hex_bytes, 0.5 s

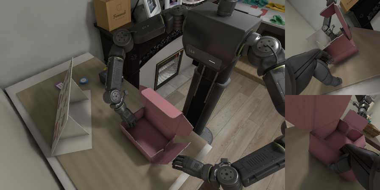R -41 795 539, 11 97 20, 72 7 -70, 4, tips 12 32 104, 14 48 104, 3 48 104, -11 47 103, -23 48 92. L 186 738 278, -25 94 22, 80 33 -50, 53, tips 12 -7 105, 17 -73 105, 3 -72 105, -10 -72 102, -23 -73 92. Base. Camera 824, 1 73 68, 100 -2 0

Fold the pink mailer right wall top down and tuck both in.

800800800800800800FFF80080080080080080080080080080080080080080080089C47B8AB9059718AF3C17FF8198008017D58008007CE8018007E08007F67C17F2800800800
